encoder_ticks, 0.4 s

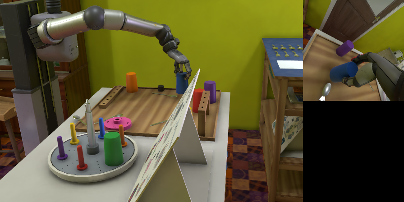R joints 109 15 54 69 -100 -66 92, 648 -81 909, 0 0 -100, 83 -56 0, 41, tips 13 11 105, 20 65 105, 5 64 105, -8 34 50. Torso joints 724. Base. Camera 863 -1428 1336, -24 90 -37, 97 24 -4
3291,2217,2663,2833,911,1294,3098,41,13,11,105,20,65,105,5,64,105,-8,34,50,724,0,0,2048

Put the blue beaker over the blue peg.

3400,2400,2605,3029,897,1220,3214,26,14,23,103,20,58,104,5,60,104,-8,35,48,724,0,0,2048
